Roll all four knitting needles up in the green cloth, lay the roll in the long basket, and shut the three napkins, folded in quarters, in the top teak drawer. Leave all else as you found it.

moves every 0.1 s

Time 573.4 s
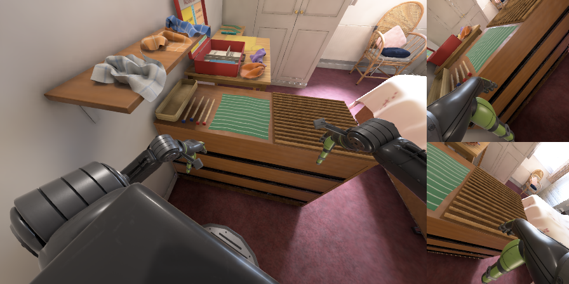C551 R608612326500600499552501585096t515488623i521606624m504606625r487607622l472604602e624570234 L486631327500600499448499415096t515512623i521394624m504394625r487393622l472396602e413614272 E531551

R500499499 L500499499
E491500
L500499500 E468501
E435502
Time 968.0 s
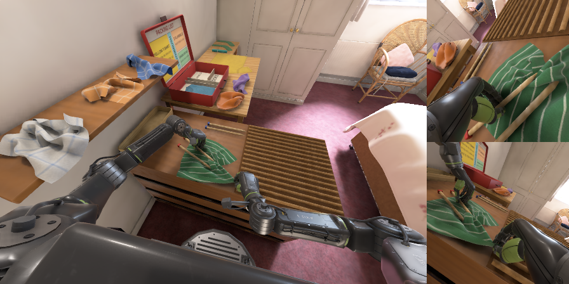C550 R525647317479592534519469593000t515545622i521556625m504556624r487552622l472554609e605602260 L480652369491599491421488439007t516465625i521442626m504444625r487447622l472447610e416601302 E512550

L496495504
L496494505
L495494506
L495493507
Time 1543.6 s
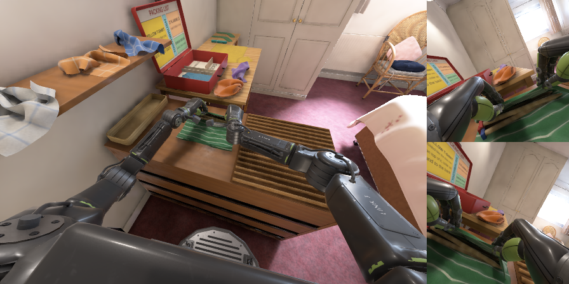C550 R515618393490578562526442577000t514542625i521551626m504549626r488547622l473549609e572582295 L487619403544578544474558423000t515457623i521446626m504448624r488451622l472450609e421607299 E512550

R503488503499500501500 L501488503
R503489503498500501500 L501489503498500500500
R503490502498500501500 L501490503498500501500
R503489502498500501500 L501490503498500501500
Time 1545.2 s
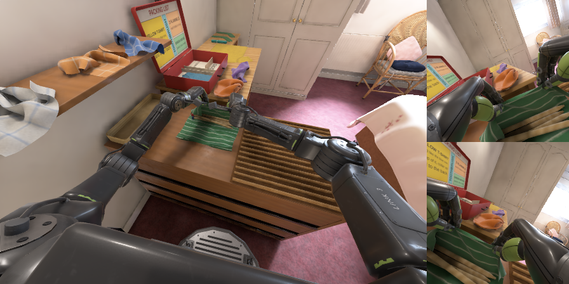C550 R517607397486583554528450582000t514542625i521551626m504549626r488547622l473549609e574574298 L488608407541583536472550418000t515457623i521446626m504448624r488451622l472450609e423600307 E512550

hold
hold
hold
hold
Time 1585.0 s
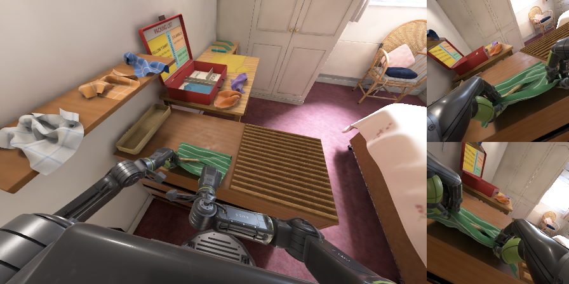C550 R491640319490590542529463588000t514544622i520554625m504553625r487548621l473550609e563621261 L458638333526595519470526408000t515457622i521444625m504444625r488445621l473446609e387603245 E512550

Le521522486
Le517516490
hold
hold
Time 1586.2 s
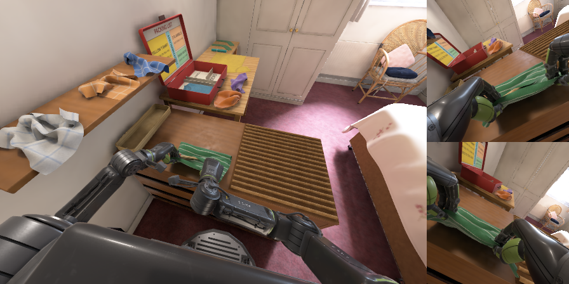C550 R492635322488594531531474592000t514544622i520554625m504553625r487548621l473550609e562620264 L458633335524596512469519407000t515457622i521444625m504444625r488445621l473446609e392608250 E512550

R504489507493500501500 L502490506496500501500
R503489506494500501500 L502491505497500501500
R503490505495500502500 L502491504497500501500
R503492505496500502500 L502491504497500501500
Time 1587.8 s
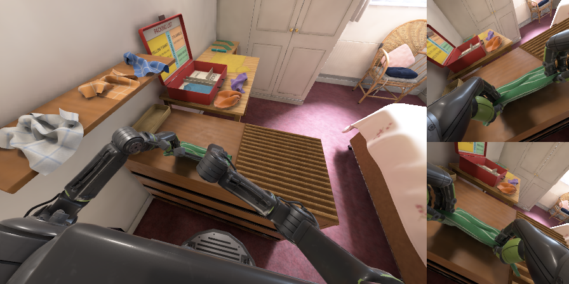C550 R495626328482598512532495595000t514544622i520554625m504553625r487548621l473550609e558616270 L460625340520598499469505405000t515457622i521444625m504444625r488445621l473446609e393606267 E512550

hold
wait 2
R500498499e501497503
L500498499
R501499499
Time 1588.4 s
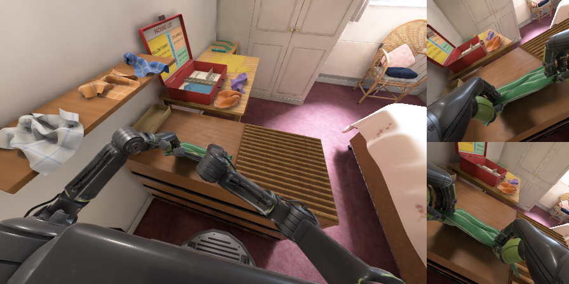C550 R495626328482598512532494595000t514544622i520554625m504553625r487548621l473550609e558615271 L460625340520598499469505405000t515457622i521444625m504444625r488445621l473446609e393606267 E512550

hold
L501499499
hold
hold
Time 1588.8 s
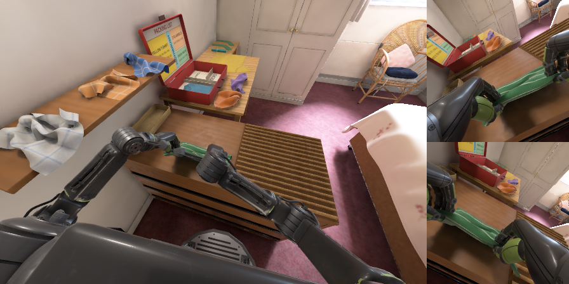C550 R495626328482598512532495595000t514544622i520554625m504553625r487548621l473550609e558615271 L460625340520598499469505405000t515457622i521444625m504444625r488445621l473446609e393606266 E512550

R502497503499500500500 L502497502
R503496506 L503496506499500501500
R504495509499500501500 L504495509498500501500
R505495511498500501500 L504494510498500501500
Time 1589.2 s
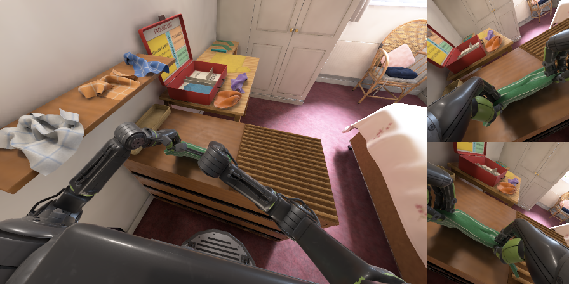C550 R496625331481598510532497595000t514544622i520554625m504553625r487548621l473550609e558614272 L461623343519598497469503405000t515457622i521444625m504444625r488445621l473446609e394606270 E512550

R505495512e502492510 L504494511498500501500
R504495512498500501500e504490512 L504494512
R505495512e505490511 L505494511499500500500
R505495511499500500500e505491510 L505495511498500500500
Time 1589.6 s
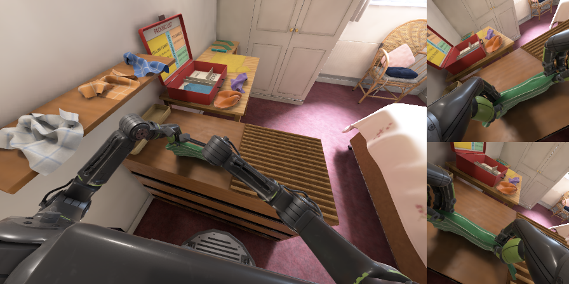C550 R497623337481598507532499595000t514544622i520554625m504553625r487548621l473550609e560611276 L462621348519598494469501405000t515457622i521444625m504444625r488445621l473446609e398605277 E512550

R505496511499500500500e503492508 L505496511
R505497511499500501500 L504497511499500501500
R505497511499500501500 L504497510499500501500
R505497511499500501500 L505497511
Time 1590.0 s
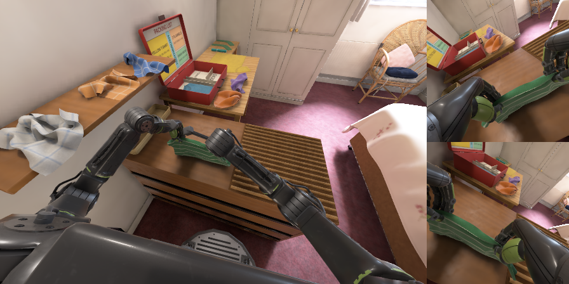C550 R499623342480598505532501595000t514544622i520554625m504553625r487548621l473550609e561608279 L464621353518598492469498405000t515457622i521444625m504444625r488445621l473446609e401605282 E512550

R505497511499500500500 L504497511499500500500
R504498509499500500500 L504498509
R503498507 L504498507
R503498505 L503498506500500501500
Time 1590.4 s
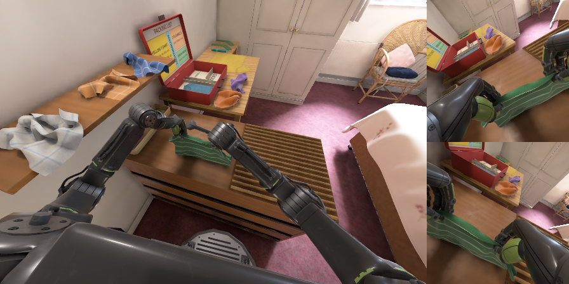C550 R501622346480598504532503595000t514544622i520554625m504553625r487548621l473550609e561606281 L465620357518598491468497405000t515457622i521444625m504444625r488445621l473446609e404605286 E512550

R502498503500500500500
hold
hold
hold
hold
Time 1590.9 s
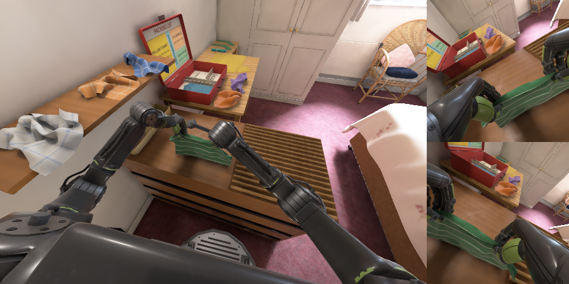C550 R501622346480598504532503595000t514544622i520554625m504553625r487548621l473550609e561606281 L466620358517598491468497405000t515457622i521444625m504444625r488445621l473446609e405604287 E512550

hold
hold
R499500494 L499500495
R498502489 L497501490
R497502486 L496501486
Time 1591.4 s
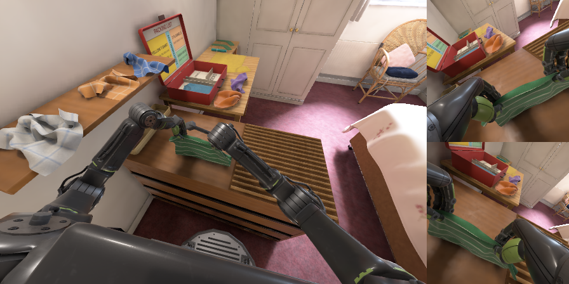C550 R500623344480598504532503595000t514544622i520554625m504553625r487548621l473550609e560607280 L465621356517598491469497405000t515457622i521444625m504444625r488445621l473446609e403605286 E512550

R496502485 L496502484
R495503483 L496503483
R495504483 L495504483
R496504484 L496504484
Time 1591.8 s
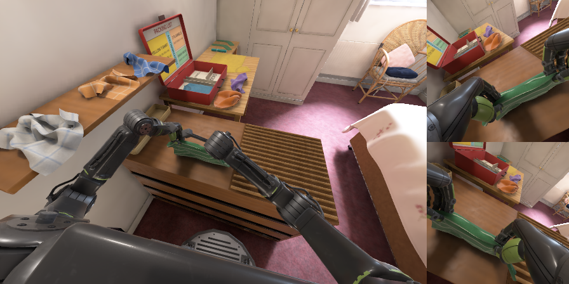C550 R498624338480598504532503595000t514544622i520554625m504553625r487548621l473550609e560610277 L463623350517598491469497405000t515457622i521444625m504444625r488445621l473446609e399605280 E512550

R496505485499500500500 L496504485
R496505486e501504496 L496504486
R496506487 L497506487
R497507487 L497508488
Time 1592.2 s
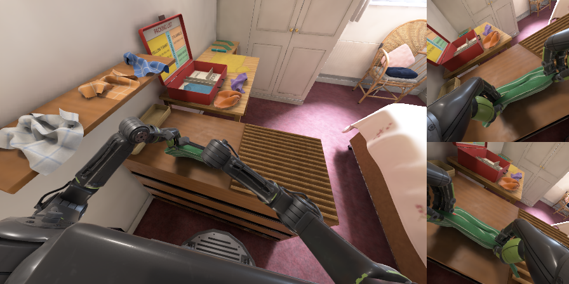C550 R496627332480598503532503595000t514544622i520554625m504553625r487548621l473550609e560612275 L461625344517598491469497405000t515457622i521444625m504444625r488445621l473446609e396605274 E512550

R497509487501500500500 L497508488e496504484
R497510487 L497509487501500500500e496504482
R497510488501500500500 L497510487
R497510489501500500500 L497510489501500500500
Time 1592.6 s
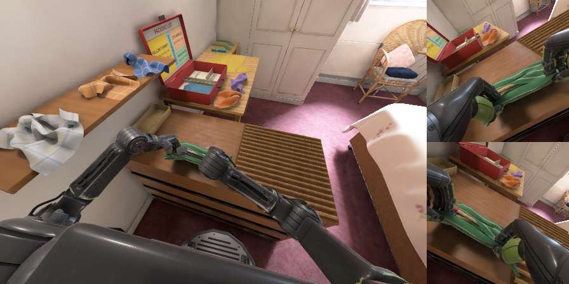C550 R494631327480598505532502595000t514544622i520554625m504553625r487548621l473550609e560615271 L459630339517598492469498405000t515457622i521444625m504444625r488445621l473446609e394606267 E512550

R497510489 L498510490501500499500
R498509490501500500500 L498509490501500499500
R498508491 L498507491501500500500
R499506493 L499506493
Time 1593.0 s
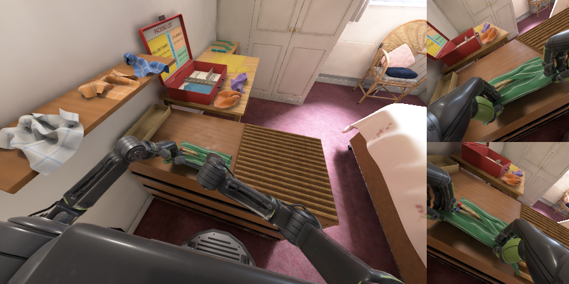C550 R493636323480598506532501595000t514544622i520554625m504553625r487548621l473550609e561617268 L458634335518598493469500405000t515457622i521444625m504444625r488445621l473446609e392607261 E512550

R499505495501500500500 L499505495501500500500
hold
hold
L501499499
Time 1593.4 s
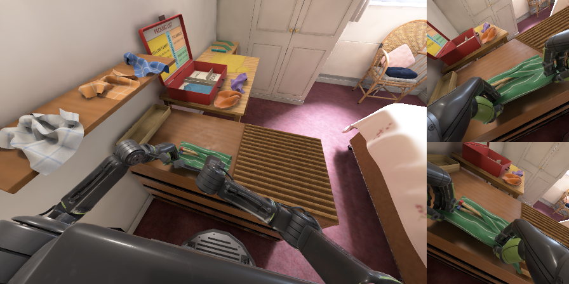C550 R493637322480598507532500595000t514544622i520554625m504553625r487548621l473550609e561618267 L457635334518598494469500405000t515457622i521444625m504444625r488445621l473446609e392607259 E512550

hold
R501499499
hold
hold
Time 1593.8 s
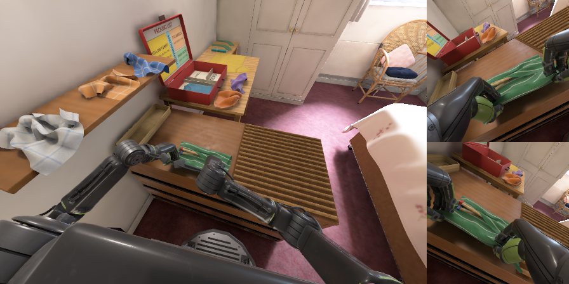C550 R493637322480598507532500595000t514544622i520554625m504553625r487548621l473550609e561618267 L458635334518598494469500405000t515457622i521444625m504444625r488445621l473446609e392607259 E512550

hold
R500501498502500499500 L500502498502500499500
R499503495505500498500 L499504496505500498500
R498504493508500498500 L498506493508500498500
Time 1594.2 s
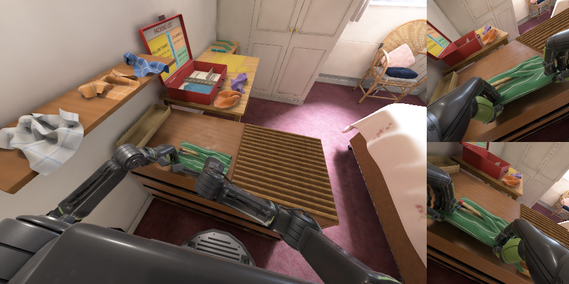C550 R492638321482598512532495595000t514544622i520554625m504553625r487548621l473550609e561618266 L457637333520598499469505405000t515457622i521444625m504444625r488445621l473446609e391607255 E512550

R498505492509500497500 L499507492509500498500
R499507492509500497500e503502496 L499508492509500497500
R499507493509500497500 L499508493509500497500
R499507494509500497500 L499509494509500497500
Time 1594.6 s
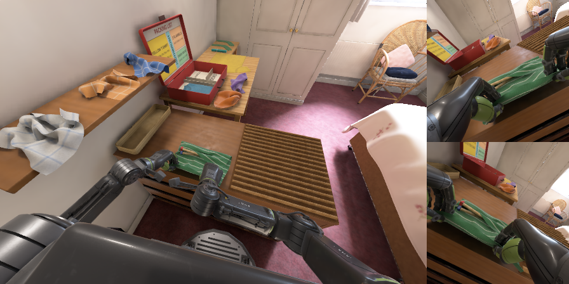C550 R492641319487596525531480593000t514544622i520554625m504553625r487548621l473550609e562620264 L456641330524596512469520407000t515457622i521444625m504444625r488445621l473446609e391608243 E512550

R499508495508500497500 L499509495509500497500
R500508496508500498500 L499508497508500498500
R500507497507500498500 L500508497507500498500
R500508498507500498500 L500509498508500498500
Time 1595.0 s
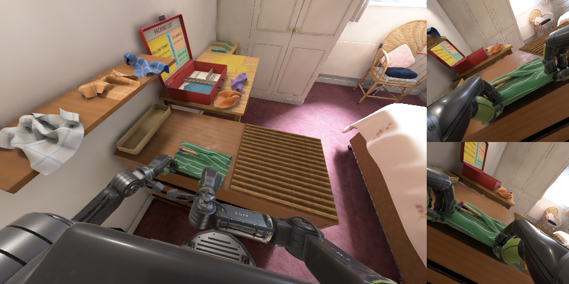C550 R491644318490593536530468590000t514544622i520554625m504553625r487548621l473550609e563621262 L456644329528593524470532410000t515457622i521444625m504444625r488445621l473446609e393608234 E512550

R500509498508500498500 L500509498508500497500
R500509498508500498500 L500509498507500497500
R500509498507500497500 L500509498507500498500
R500509498507500497500 L500509498507500498500
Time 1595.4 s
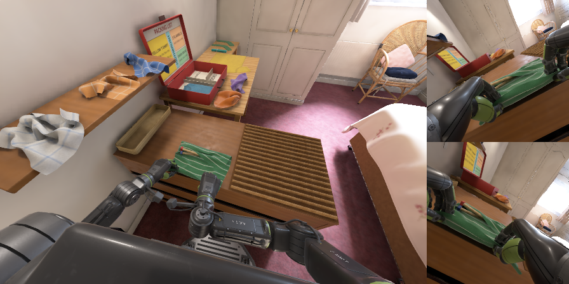C550 R491648317494589545529458586000t514544622i520554625m504552625r487548621l473550609e563622260 L456648329531589533471542414000t515457622i521444625m504444625r488445621l473446609e395608228 E512550

R500509499506500498500e500501500 L501508498507500498500
R501508499506499499500 L501507499506499498500
R501506499505499499500 L500506500505499498500
R501505499504500499500 L500505499504500499500
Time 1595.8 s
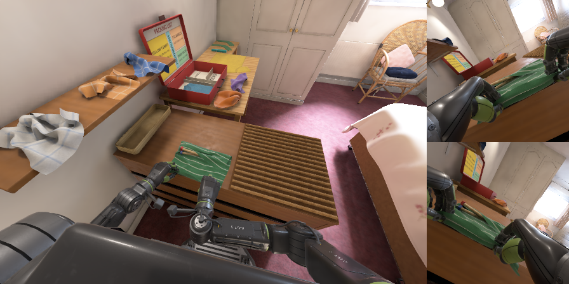C550 R491651317496584554527449582000t514544622i520554625m504552624r487548621l473550609e563622259 L456651329534584542474551418000t515457622i521444625m504444625r488445621l473446609e397609225 E512550

R500504499503500499500 L500504499503500499500
hold
L501500500
Rt503509497i500491497m500497499r501499500 L501500500
hold
Rt502504499i500493498m500498500l500499500
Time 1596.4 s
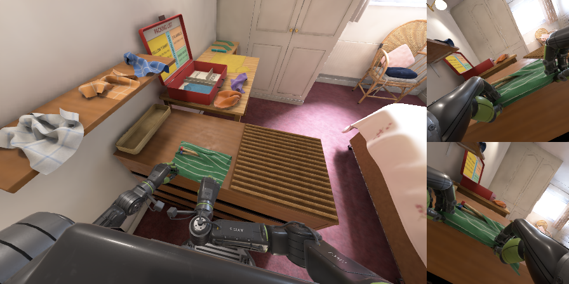C550 R491652317496583556527447581000t514543623i521553626m504552625r488548621l473550609e563623259 L456652329535583543474553419000t515457622i521444625m504444625r488445621l473446609e397609224 E512550

Rt502502500i500495499m500499500
R501500501i500495498 L501500501
R501500502t501504499i500494498m500498499 L501500502
hold
hold
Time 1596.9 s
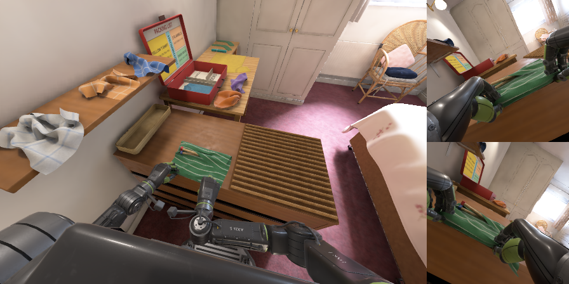C550 R491652317497583556527447581000t515542623i522553626m504552625r488547621l473549609e563622259 L456652329535583543474553419000t515457622i521444625m504444625r488445621l473446609e397609225 E512550

L500499500
hold
R501501500501500500500t501503499i499495498r499502500l499500500 L501499500501500500500t501498500r500499500
R501501501t501500500i499499499m500501500r499505500l499504500 L501500501t500501501i500501500l500497500
R501500502501500499500t501493501i499505500m500506500r499513502l499509500 L501500502502500500500t500507501i500497500m500497500r500496501l500494500
R501500502502500499500t501492501i500507500m500507500r500508500l500509500 Lt500509501i500496500m500496500r500496501l500494500
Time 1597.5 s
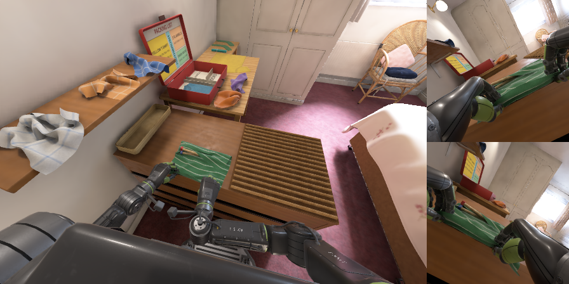C550 R492653316497582557526446580000t515540624i521554626m504554625r487553621l472554609e563623257 L457653327535582545474554420000t515459623i521444625m504443625r488443621l473443609e399610223 E512550

R501500502503500499500t500490501i500509500m500509501r500509500l500510500 L502499502502500499500t500511501i500493500m500494500r500494500l500493500
R501500502503500500500t500494500m500505500r500506500l500507500 L502500502503500499500l500494500
R501499501503500500500t500494500i500506500m500506500r500507500l500508500 L501500502503500499500t500506501i500495501m500495501r500495500l500493500
R502499501502500499500 L501499501502500499500i500497500
